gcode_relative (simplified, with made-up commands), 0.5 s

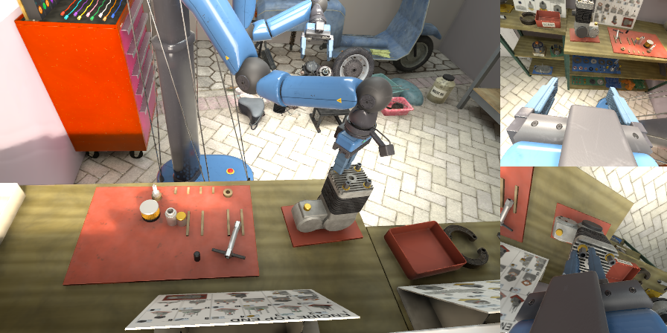R 641 -320 242, 0 0 -100, 39 92 0, 21. L 408 189 278, 33 -77 -54, -92 -39 0, 94. Base. Camera 612 -946 803, -24 65 -72, 90 43 8

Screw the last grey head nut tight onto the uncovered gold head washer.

T1 G91 G1 X-5.5 Y1.4 Z-3.3 A0.0 B0.0 C0.0 S0.0
